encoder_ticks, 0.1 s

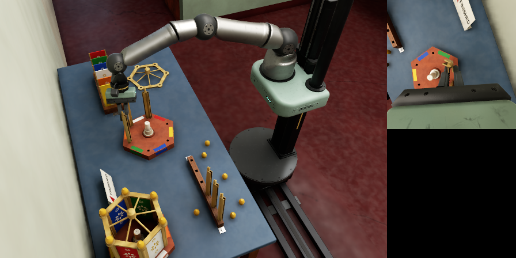R joints 10 65 23 42 -2 69 -73, 776 55 173, 10 33 -94, 96 -29 0, 10. Torso joints 515. Camera 852 1023 1202, -23 -60 -76, -93 36 0
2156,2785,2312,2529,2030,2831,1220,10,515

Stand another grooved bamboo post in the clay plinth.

2158,2787,2312,2534,2030,2824,1217,0,515
